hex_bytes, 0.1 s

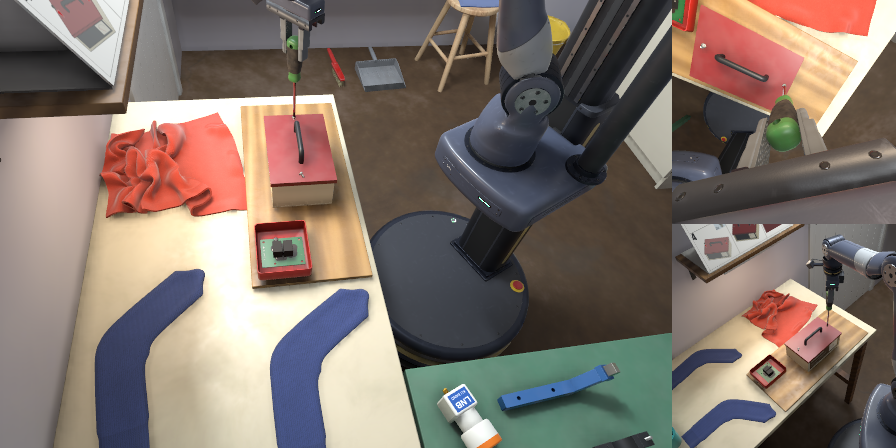R -41 560 868, 0 100 -1, -78 1 63, 32. Base. Camera 843, 6 80 60, 100 -8 0

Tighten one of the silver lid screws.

8047FF802800801AC2FF5800800800
